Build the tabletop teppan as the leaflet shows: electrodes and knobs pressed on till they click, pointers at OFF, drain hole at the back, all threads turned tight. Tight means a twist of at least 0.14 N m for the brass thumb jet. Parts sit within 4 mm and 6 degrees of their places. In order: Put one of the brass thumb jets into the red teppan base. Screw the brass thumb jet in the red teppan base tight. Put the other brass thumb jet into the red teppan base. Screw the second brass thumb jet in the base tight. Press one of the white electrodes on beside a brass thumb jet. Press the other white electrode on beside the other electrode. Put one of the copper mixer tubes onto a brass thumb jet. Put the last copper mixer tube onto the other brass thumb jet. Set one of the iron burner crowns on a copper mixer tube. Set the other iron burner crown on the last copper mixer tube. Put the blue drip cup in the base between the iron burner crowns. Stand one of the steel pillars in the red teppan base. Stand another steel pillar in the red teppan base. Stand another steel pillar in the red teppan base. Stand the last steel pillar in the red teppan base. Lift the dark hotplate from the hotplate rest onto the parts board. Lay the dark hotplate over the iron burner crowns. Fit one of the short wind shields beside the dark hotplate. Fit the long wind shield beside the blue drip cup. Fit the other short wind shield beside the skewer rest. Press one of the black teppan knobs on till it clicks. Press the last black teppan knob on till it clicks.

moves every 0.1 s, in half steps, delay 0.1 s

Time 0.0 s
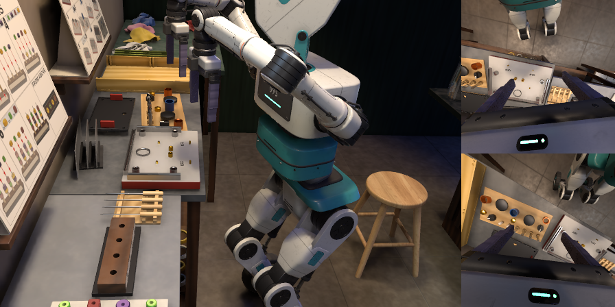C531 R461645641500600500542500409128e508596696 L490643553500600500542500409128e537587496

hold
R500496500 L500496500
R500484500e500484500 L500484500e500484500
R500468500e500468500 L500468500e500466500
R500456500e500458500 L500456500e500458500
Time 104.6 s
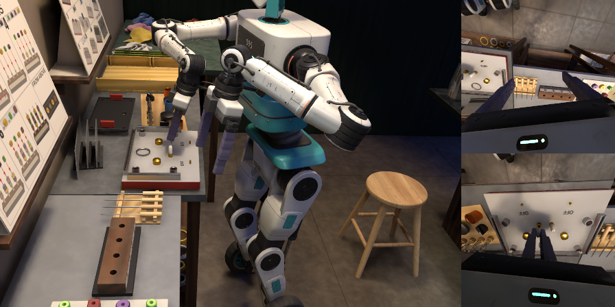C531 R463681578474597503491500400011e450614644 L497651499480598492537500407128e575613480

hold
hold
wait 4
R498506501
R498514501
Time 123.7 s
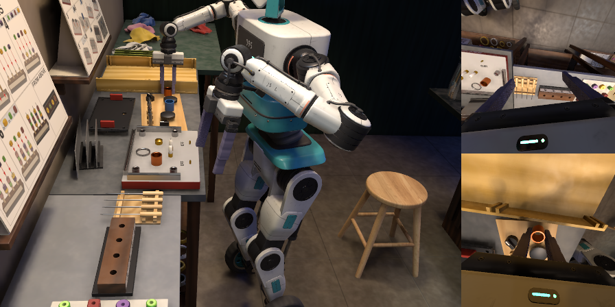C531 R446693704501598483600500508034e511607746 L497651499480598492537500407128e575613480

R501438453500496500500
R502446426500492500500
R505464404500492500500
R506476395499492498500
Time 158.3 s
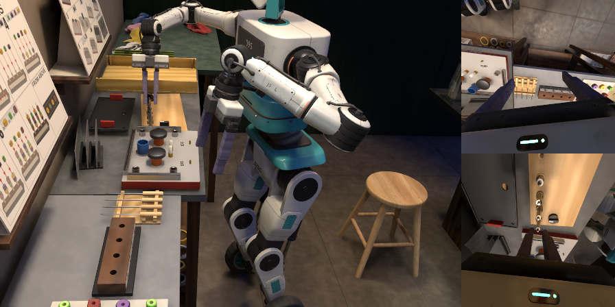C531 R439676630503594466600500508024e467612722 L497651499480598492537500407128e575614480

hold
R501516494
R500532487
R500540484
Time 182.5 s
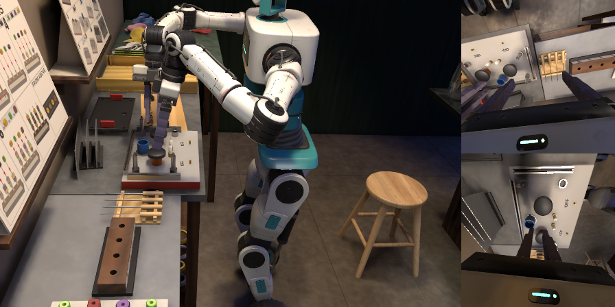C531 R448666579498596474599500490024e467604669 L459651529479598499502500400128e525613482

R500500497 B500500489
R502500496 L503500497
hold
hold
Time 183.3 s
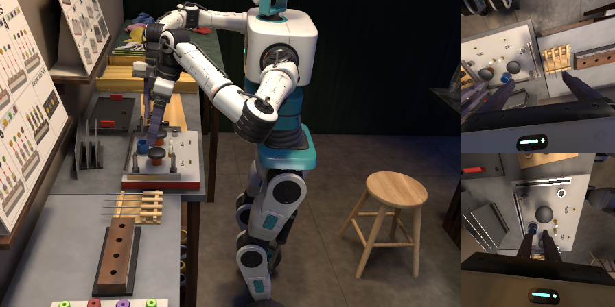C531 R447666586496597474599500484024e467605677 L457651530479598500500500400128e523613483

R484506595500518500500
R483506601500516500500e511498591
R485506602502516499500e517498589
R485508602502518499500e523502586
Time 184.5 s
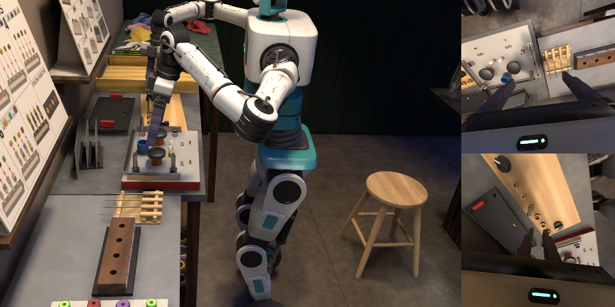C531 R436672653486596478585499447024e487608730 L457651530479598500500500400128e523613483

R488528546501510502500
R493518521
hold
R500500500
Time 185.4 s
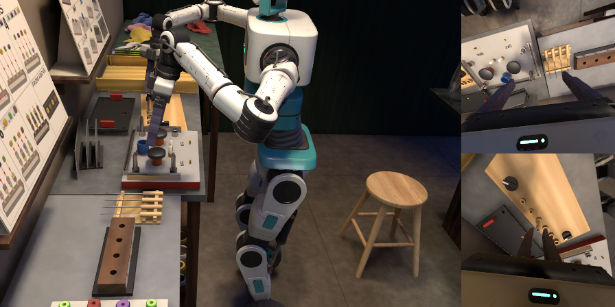C531 R434679659486597479582500443024e490611732 L457651530479598500500500400128e523613483

R497536493500500500500
R495532494
R495530494
R496518495
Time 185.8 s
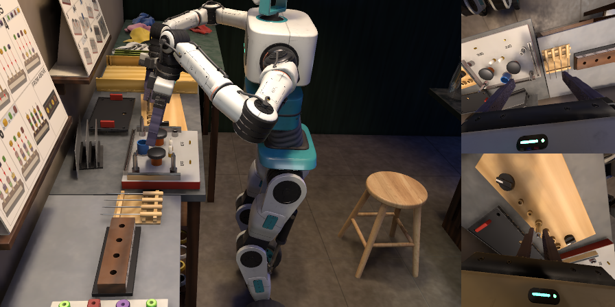C531 R433687658486597479582500443024e488615731 L457651530479598500500500400128e523613483

hold
hold
R501500502500500500476
Re501494502
hold
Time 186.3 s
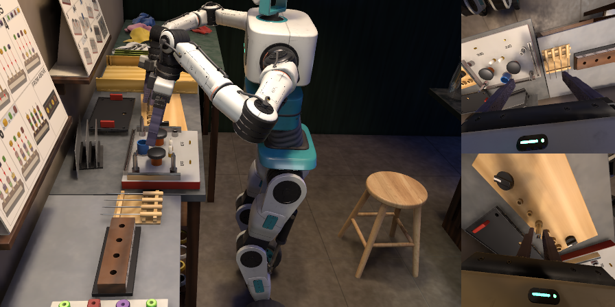C531 R433688657486597479582500443024e488615731 L457651530479598500500500400128e523613483

hold
hold
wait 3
R500474500
R503448495
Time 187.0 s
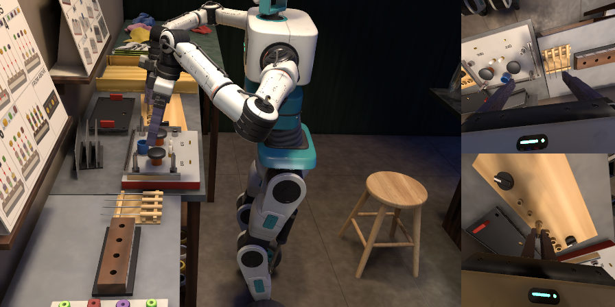C531 R433687658486597479582500443013e488613731 L457651530479598500500500400128e523613483

R518442468500498500500
R534450437500494500500
R546464420500492500500e468478464
R551476410500492500500e466482458
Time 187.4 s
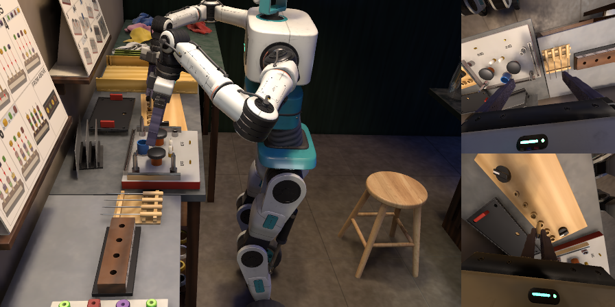C531 R438675648486597478584500445013e484609726 L457651530479598500500500400128e523612483

R554482408500492500500e462488446
R553486406499492498500e461490439
R553486406499490498500e463488435
R553488406500490500500
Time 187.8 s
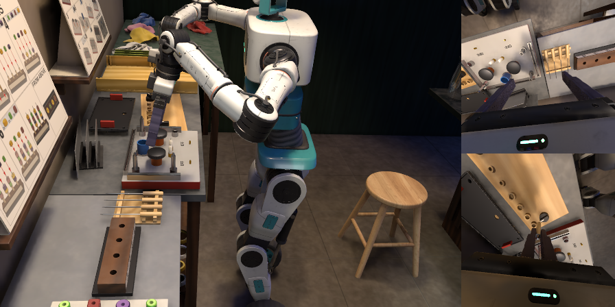C531 R451671625488597478588500452013e476606713 L457651530479598500500500400128e523613483

R553492406498492501500
R551498410497492500500
R542510431499492498500
R528518452
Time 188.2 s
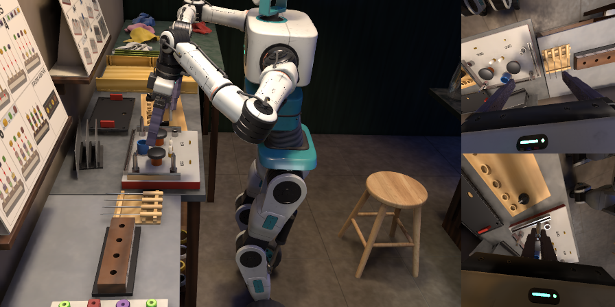C531 R461671607489597477590500457013e470606696 L457651530479598500500500400128e523613483

R514514476
hold
hold
hold
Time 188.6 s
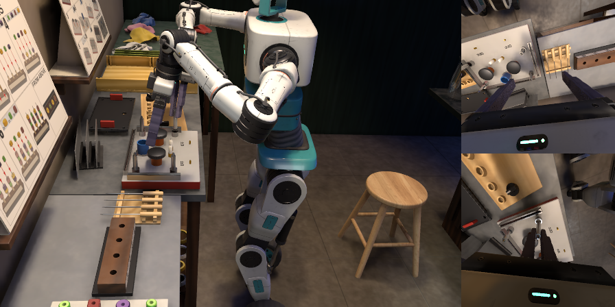C531 R464673603489597477591500458013e469607694 L457651530479598500500500400128e523613483

R498506501500498500500
R497514500
R497520500498498501500
R500524500
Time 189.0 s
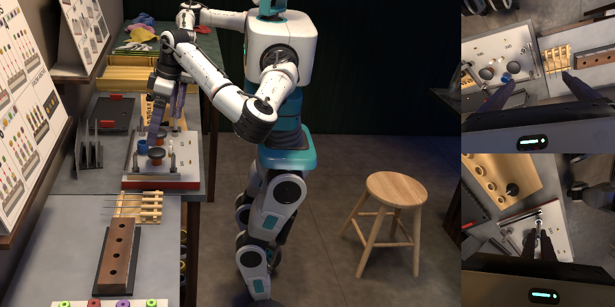C531 R464675603490597477591500458013e469608694 L457651530479598500500500400128e523613483

R501526502
R500524500
R500514500
hold
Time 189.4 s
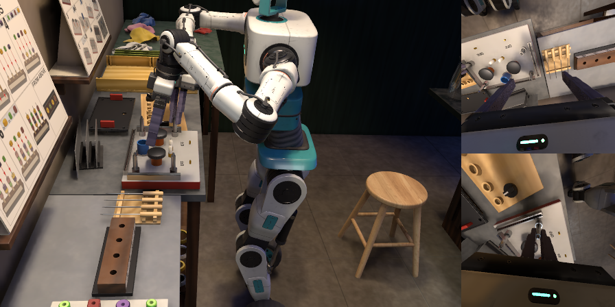C531 R464681603489597476591500459013e469611694 L457651530479598500500500400128e523613483

hold
R500502500500500500511 L486508524500500503460
R500498500 L470516552499498506460
R500482500e499482498 L459524574501498507460
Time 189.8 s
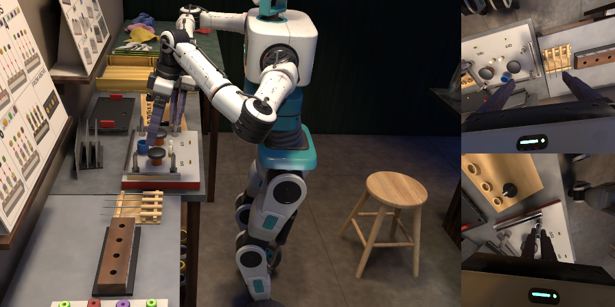C531 R464681603489596476591500459014e469611694 L455652534477597500500500400128e517615485

R499462498 L454526583499498508500
R500454500 L452528587500498510460
R497456505503496500500 L450526588500498510460
R478464530511480507500 L450526588500498510460
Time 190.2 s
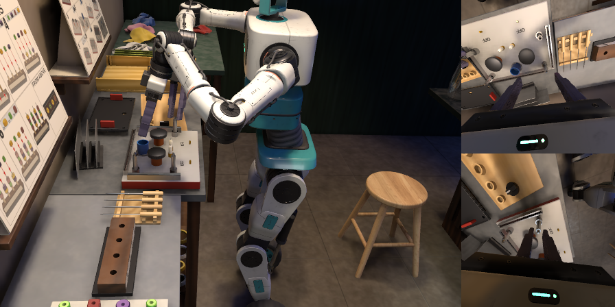C531 R464673603489597476591500459024e469605694 L445658552472596499502499400083e499621495

R458476559518460513503 L450526588500498510460
R445492578524446517500 L452528587500498510476
R437504584528440519500 L452526587500498510500
R435512585528440519500 L452526587500498510500e451514567
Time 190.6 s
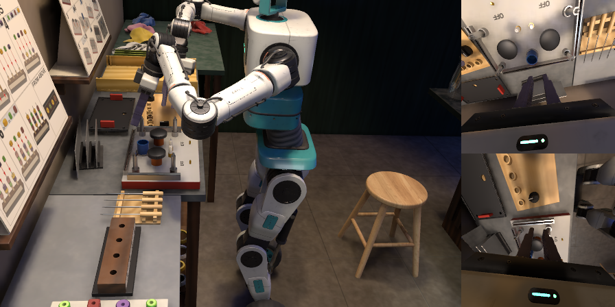C531 R454669617485598486599514492024e471601702 L434664572465594498504499400026e485627511

R435514585528440519500 L450526588500498510500e455508569
R435516585529438520500 L450526588500498510500
R434514584528438522500e520490541 L452526587500498510500
R435514583528438522500e524490545 L451528586502498512500
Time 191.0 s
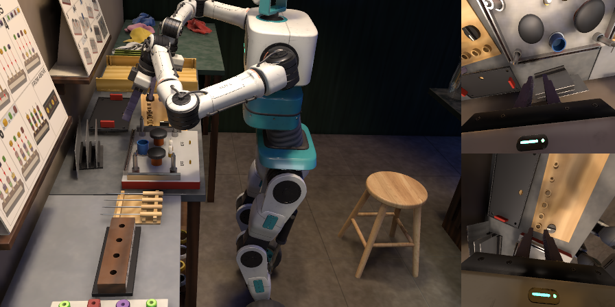C531 R439672636474597498588524541027e475600711 L423670592459591497506499400026e475629528

R435514583529440520500 L451530586502498512500
R434514581529440520500 L450534584502498509500
R431514581528438522500 L449536577501498507500
R433514579528438522500 L457534558501498507500
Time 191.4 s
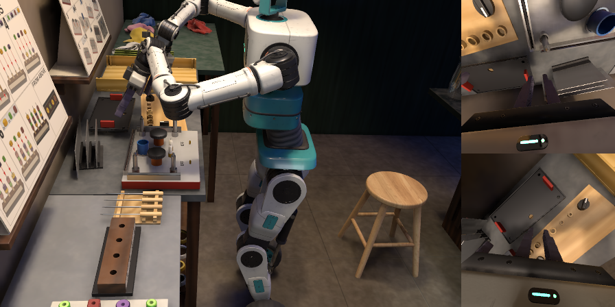C531 R424675654460591502555522581027e482600722 L412677611453588496508500400026e471631547

R435514578529440520500 L468532536
R432516575528440519500 L481520515
R431522571525442518500e533510538
R444526555520456515500e519508521 L499500498
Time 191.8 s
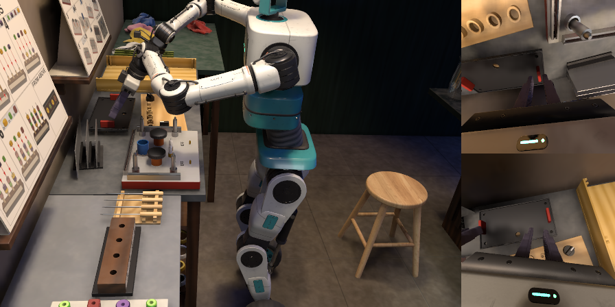C531 R407680673445583497504506600027e489603732 L406683618451587496509500400026e471632553

R459524533513472510500
R476514514507488505500
hold
hold
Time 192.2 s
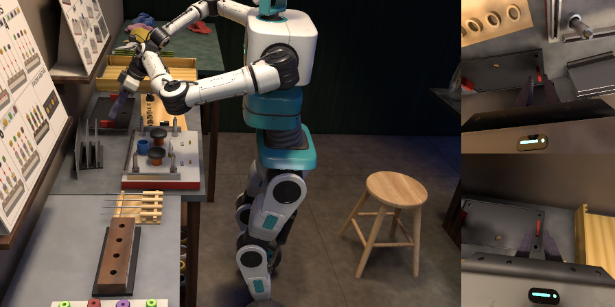C531 R401683678442581495491499600027e490604732 L406683617451587496509500400026e471633553

R502500499500500500500
hold
R500502500 L500502500
R493512498 L494512499500500503500
R486522496 L488522497
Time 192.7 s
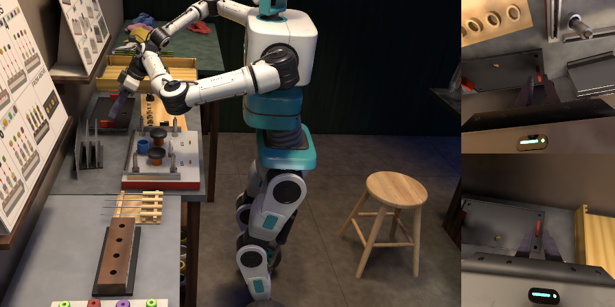C531 R401683678442581495491499600027e489605732 L406683617450587496509500400026e471633553

R481530495498500501500 L482532497
R478532498 L480536498
R479530499 L482532499
R480524498 L484524500e501502504
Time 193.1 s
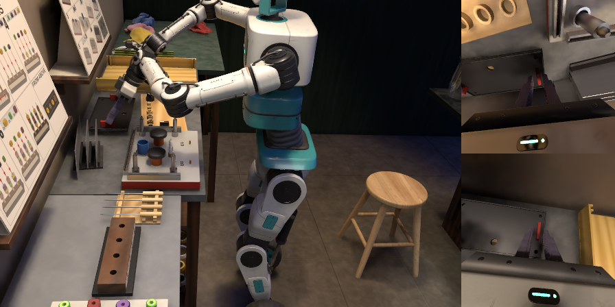C531 R397690677441581495491500600027e486608729 L402690617450586496509500400026e472636554

R489514499500500500500 L492516499
hold
hold
R500504500499500498473 L497504500500500500474
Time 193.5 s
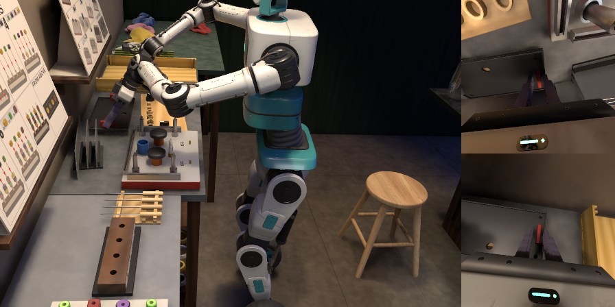C531 R395692677441581495491500600027e485609727 L400692617450586496509500400026e472635554

hold
hold
hold
R500504497500500500500
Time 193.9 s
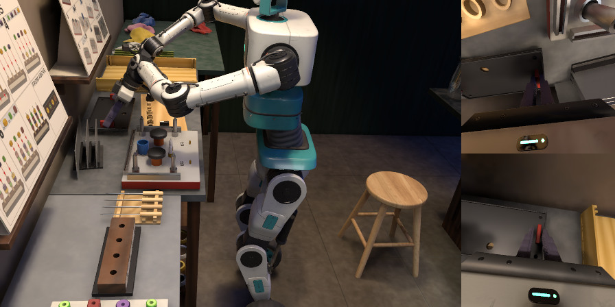C531 R395692677441581495492500600010e485609728 L400692616449586495509500400010e472635554

hold
hold
hold
R521490501500504500500 L512492506500506500500
R544478503498508501500 L526478510500510500500
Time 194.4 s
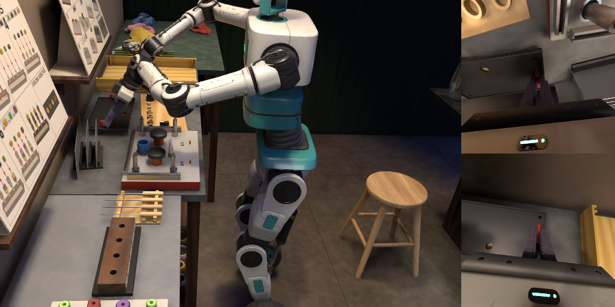C531 R396692677441581496492500600010e486609729 L400692616449586495508500400010e472636553

R566470509498512501500 L540468514500514500500
R583466510498516501500 L545466515498518501500
R584474509497522503500 L537472517500524503500
R578482504497526503500 L523478515500528503500
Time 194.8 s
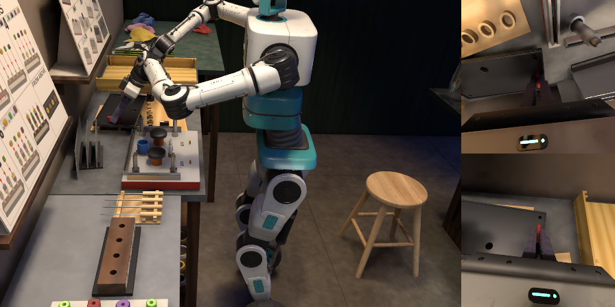C531 R411688680441581502504500600010e493608736 L409687619449586501496499400010e472635548

R571488502497528503500e510496510 L511484517498530501500
R566492499497530503500 L504486517498532501500
R563494496497530503500 L499490518500532503500
R559496494497530503500 L498492520500532503500
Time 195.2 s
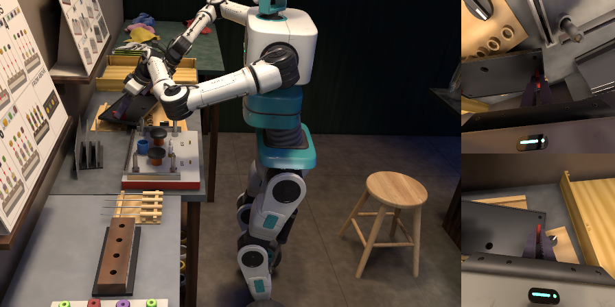C531 R427687681442580514528503596010e494608736 L410685622450586511473497404010e472633544

R558496489497530503500 L498490522500532503500
R558496489497532503500 L499490524500532503500
R558496486497532503500 L500490526500532503500
R556496483497532503500 L501492527500532503500
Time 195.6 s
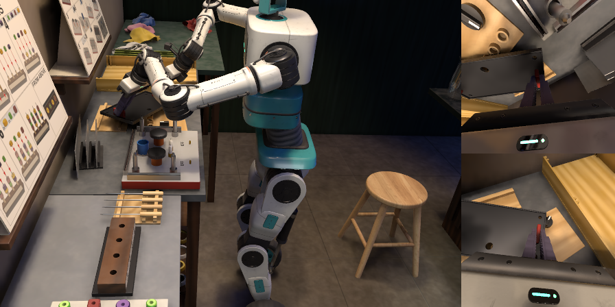C531 R440687679446580527551505586010e488612731 L410684627453585522449494414010e472632543

R555498482497532503500e465512459 L503492529500532503500
R553498480497532503500e464512455 L504492530500532503500e494488502
R553496480497530503500e466506451 L505490532500532503500
R552496479498530501500e465502446 L506490533498532501500
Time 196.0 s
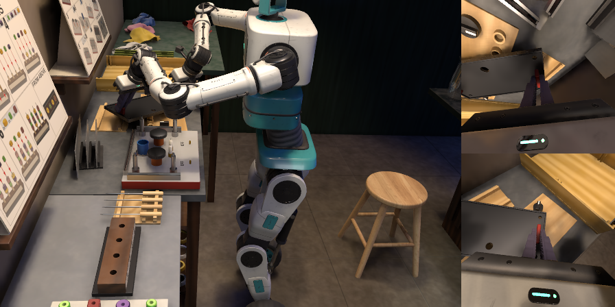C531 R454688676454579540573508568010e481615721 L410683634459585533427492432010e471630544

R548496477498530501500e466500442 L508492535498532501500
R547498475497530503500e469496443 L510492535500532503500
R546498474497530503500e472494443 L513492536500532503500
R544498472498530501500e474490442 L513492536498532501500
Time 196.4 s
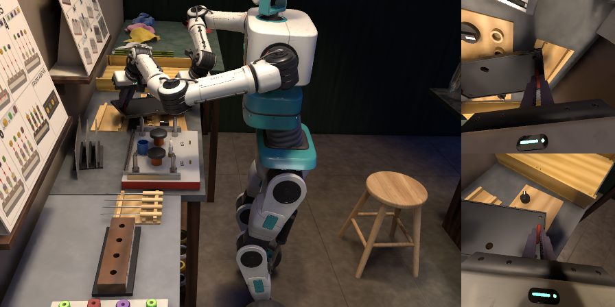C531 R464688671463580548586510550010e474615709 L412682641467585540414490450010e470629548

R540500473498528501500e478488444 L515494534498530501500
R537502476498526501500e483490450 L516496533498528501500
R532502477498524501500e487492452 L516498533498526501500
R527508479500522503500e488490456 L515504529498522501500
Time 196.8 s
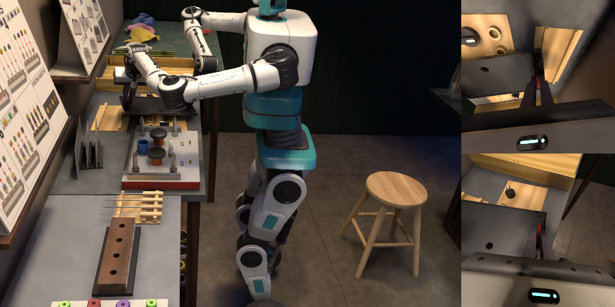C531 R473689665475580554596512526010e470613698 L415682649477586546404488474010e469628554

R519520485500514500500e491490461 L512518518498514501500
R511530491500506500500e494490467 L508528509500508500500
R506528495500502500500e496492475 L504526505
R502520496e496490483 L500518500
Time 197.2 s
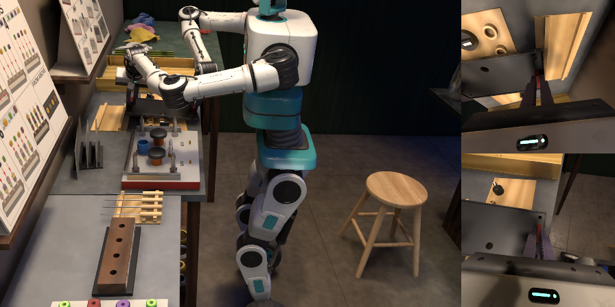C531 R476694663479580556598513518010e469612691 L417687652480586548402487482010e470631556

hold
L500504497
hold
hold
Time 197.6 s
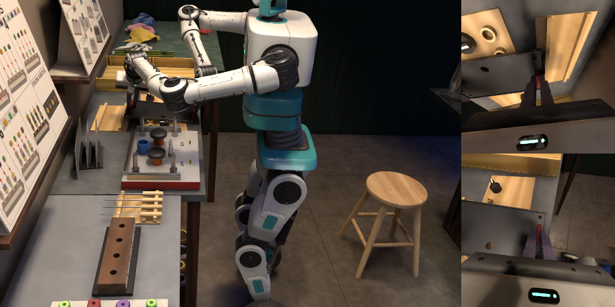C531 R476695663480580556598513517010e468611690 L417688652480585548402487483010e470632556

R502504499500498500516e499496496 L500502500500500500516
R502498499e498484494 L500498500
R502484499e499466493 L503484500
R503466500e500458497 L504466499
